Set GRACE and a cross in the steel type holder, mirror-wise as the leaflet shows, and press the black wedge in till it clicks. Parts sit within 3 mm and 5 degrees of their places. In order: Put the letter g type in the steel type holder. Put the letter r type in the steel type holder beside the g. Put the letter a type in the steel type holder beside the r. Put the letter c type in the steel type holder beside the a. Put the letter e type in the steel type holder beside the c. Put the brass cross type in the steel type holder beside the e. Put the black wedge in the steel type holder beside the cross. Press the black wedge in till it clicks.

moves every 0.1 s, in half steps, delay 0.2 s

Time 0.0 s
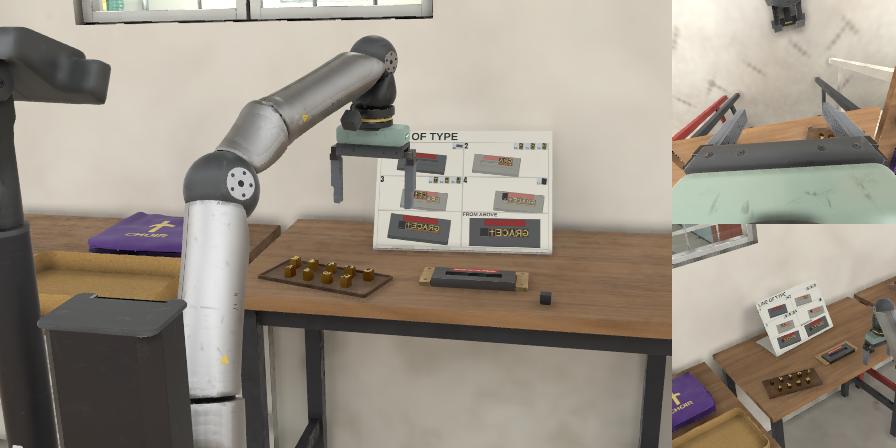C516 R515588583499600503406498533110e464564516

hold
R500498500
R500490500e500490500
R500480500e500478500
R500470500e499468498
R500462500e500462500
R500454500e501460502
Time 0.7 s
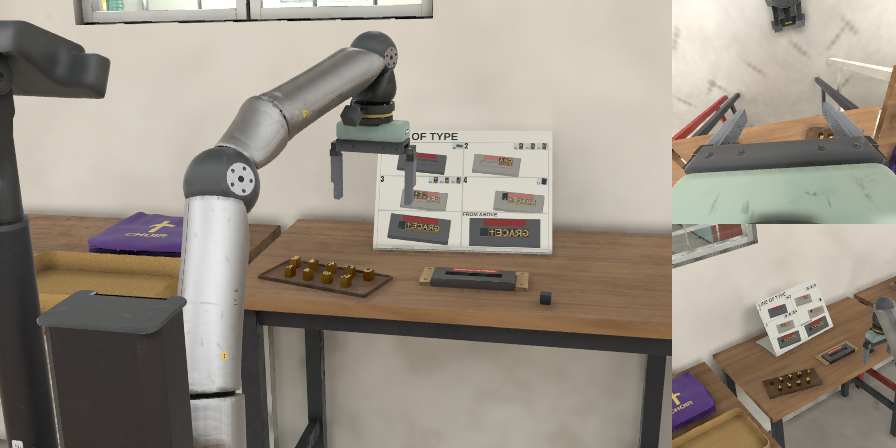C516 R515586583499600503406498533110e464562516

R500450500e505462504
R500454500e504462503
R500460500e500460500
R500462500e500460500
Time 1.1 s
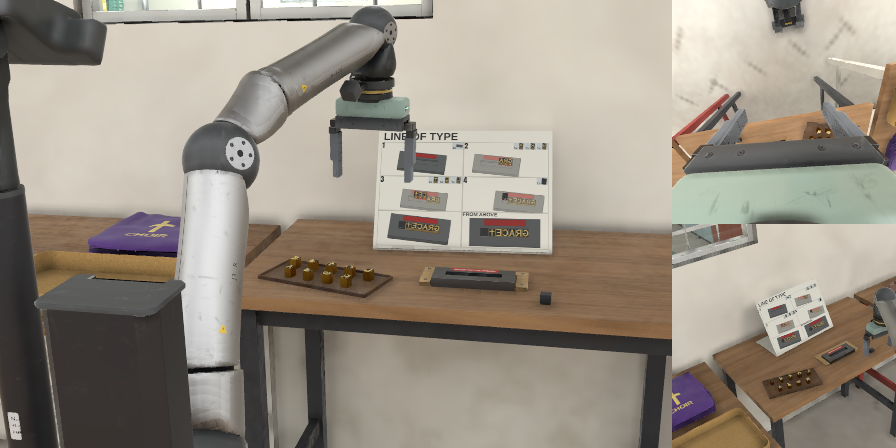C516 R515574583499600503406498533110e465552516

R500460500e500462500
R500462500e500462500
R500464500e500460500
R500462500e500460500
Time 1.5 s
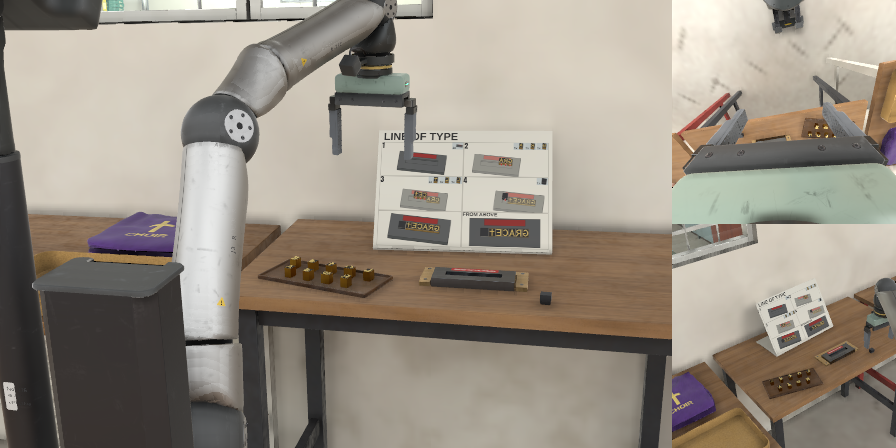C516 R515565583499600503406498533110e465543516

R500460500e500460500
R500460500e500460500
R500462500e500460500
R500460500e500460500
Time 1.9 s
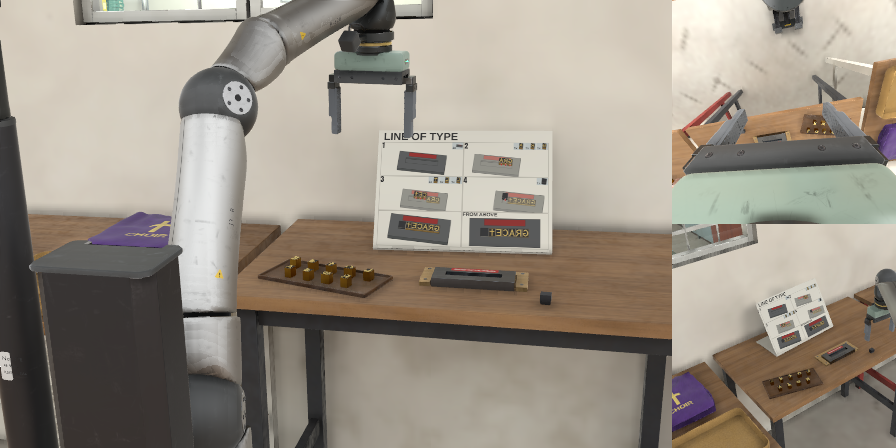C516 R515557583499600503406498533110e465534516

R500460500e500460500
R500460500e500460500
R500460500e500460500
R500460500e500460500
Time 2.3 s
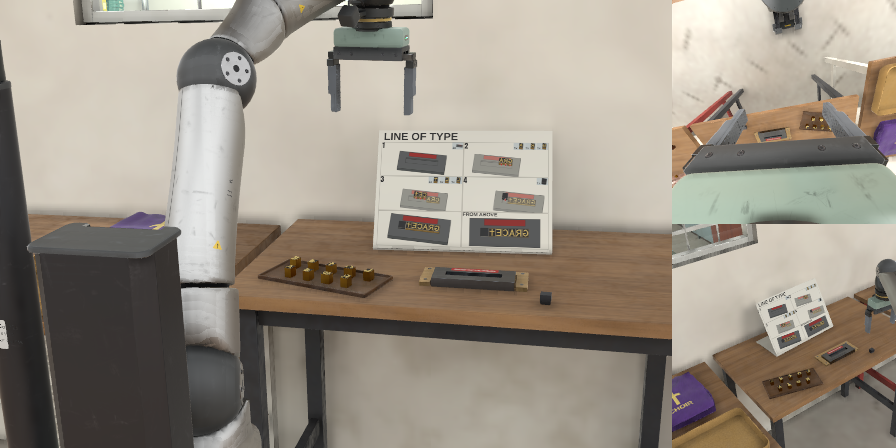C516 R515548583499600503406498533110e465525516

R500460500e500460500
R500460500e500460500
R500462500e500460500
R500464500e497460499
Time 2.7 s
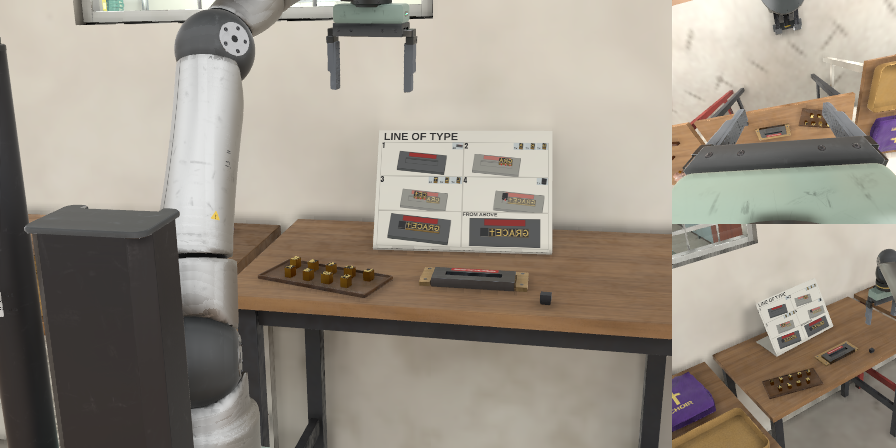C516 R515539583499600503406498533110e465516516

R500470500e496458497
R500478500e495464496
R500488500e498480496
hold
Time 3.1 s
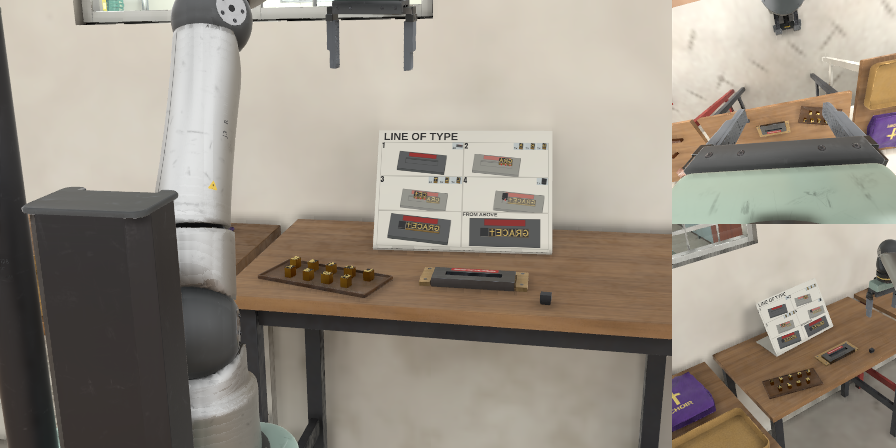C516 R515532583499600503406498533110e464507516

hold
hold
hold
B504500500
B516500500
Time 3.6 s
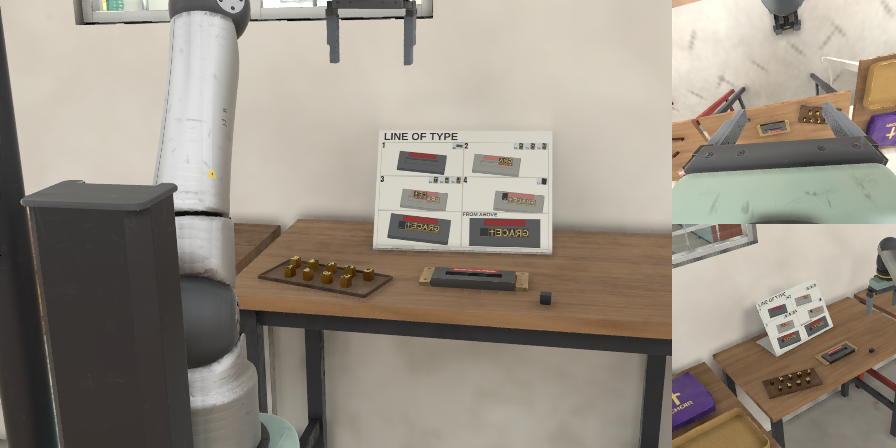C516 R515531583499600503406498533110e464507515

B532500500
B545500500
B551500499
B549500499
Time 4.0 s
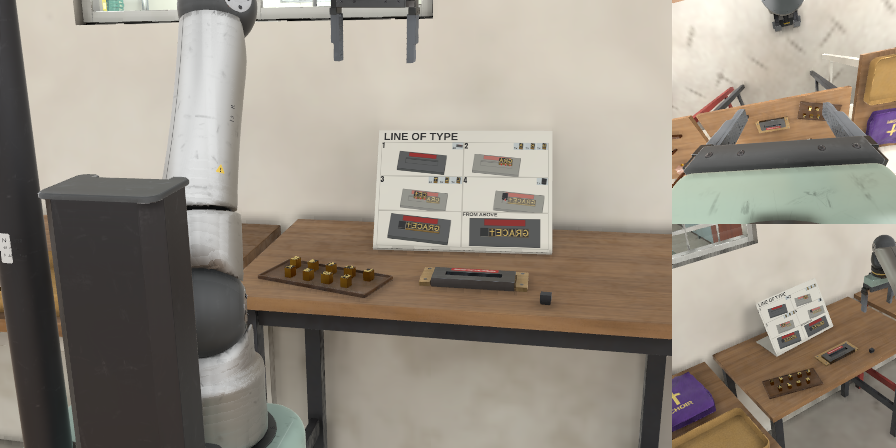C516 R518531595499600503406498533110e467507527

B537500500
hold
hold
hold
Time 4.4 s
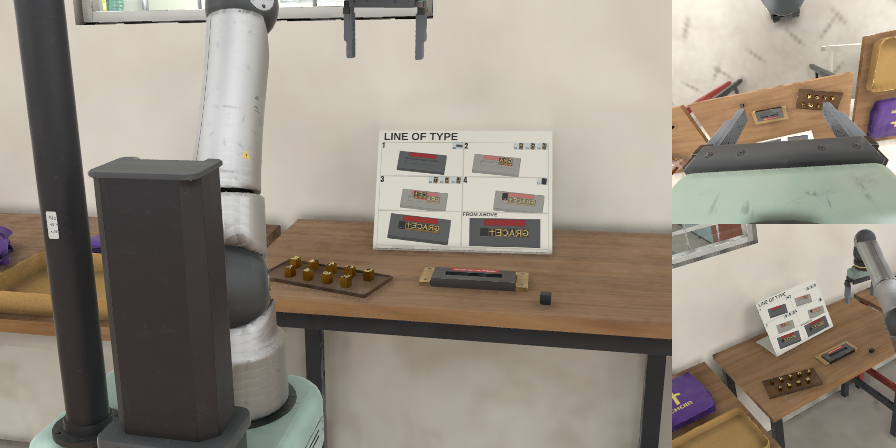C516 R522531611499600502406498533110e470507543

hold
hold
hold
hold
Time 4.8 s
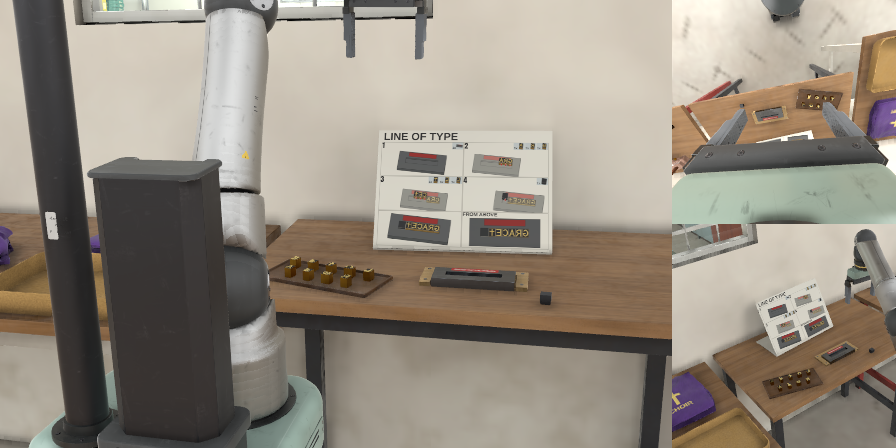C516 R521531610499600503406498533110e470507542

hold
R502506504
R504520516501498497500
R507542532502496495500e499504507
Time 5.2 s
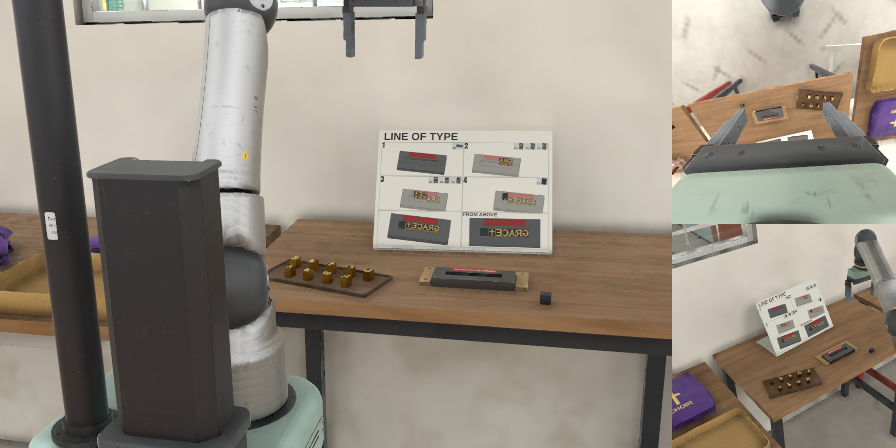C516 R522531610499600503406498533110e470507542

R508564547503494492500e503506510
R509586561504490491500e504508516
R503606572505488488500e501510520
R496622581506484486500e502512521
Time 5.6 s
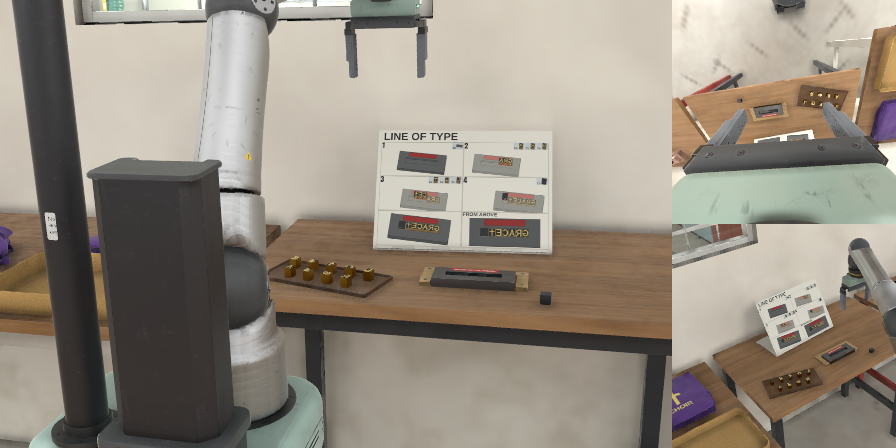C516 R523545620504600505404502528110e471509545

R484634582508480485500e502512521
R468642582509476487500e500514522
R451640576512472487500e502514521
R439636569515470490500e503512519
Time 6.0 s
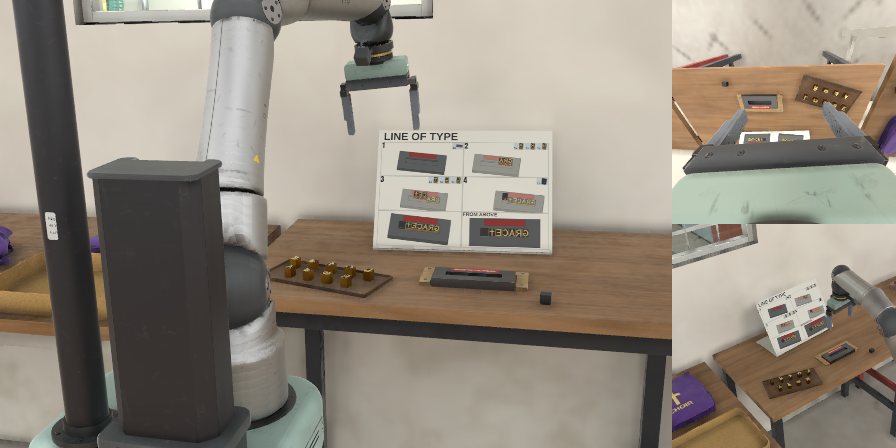C516 R520574637513599511402511514110e471512551

R425626560516470492500e502512517
R417612549515470495500e502512517
R416594538515470499500e503510514
R422572528513474500500e503506510
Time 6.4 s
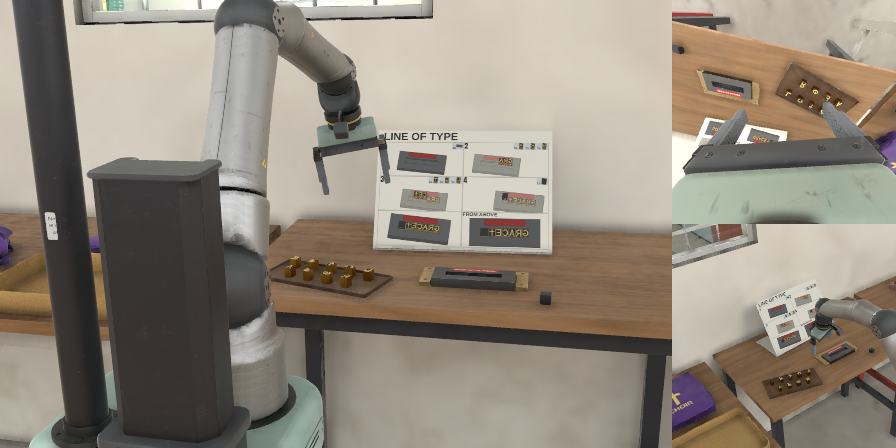C516 R507599650515596522402517495110e471514554

R436554519512480501500e504506507
R452536511510488502500e502504504
R473518505505494502500
hold
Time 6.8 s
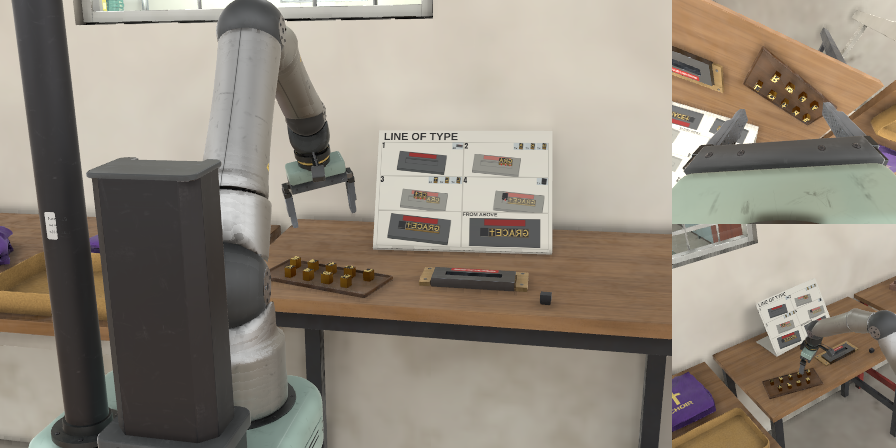C516 R490615656510594534404518479110e472516557

hold
hold
R500500500
hold
hold
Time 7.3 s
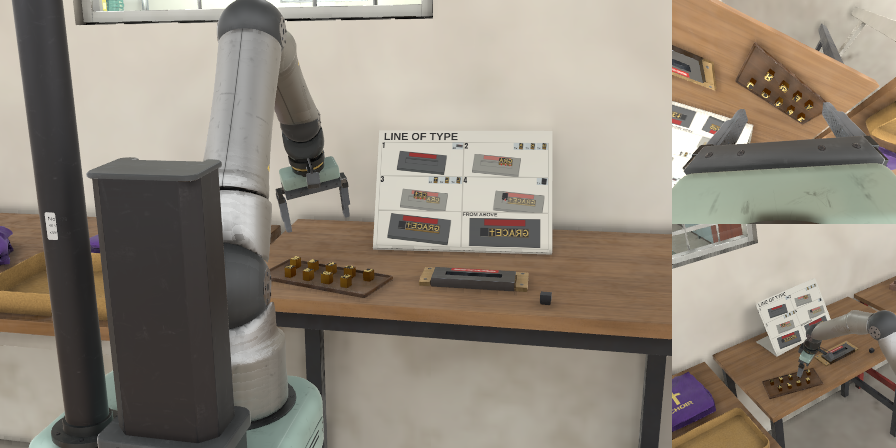C516 R489616656510593535404518478110e472517557

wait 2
R503506505492490493460
R505512513482480487460
R504520521474472484460
R505524522470464481460
R506528524468460481469
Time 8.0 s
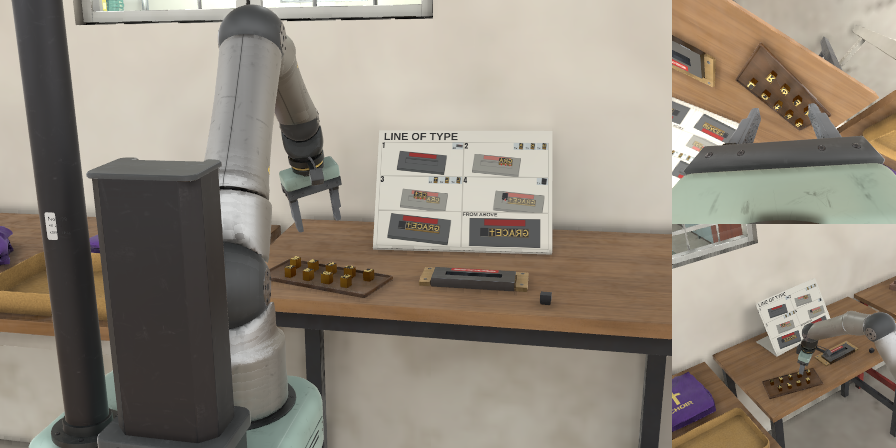C516 R490618658513596525410522463059e471522563

R506530526464462482500
R506534526463462485500
R507540523464462487500
R506542521468466490500
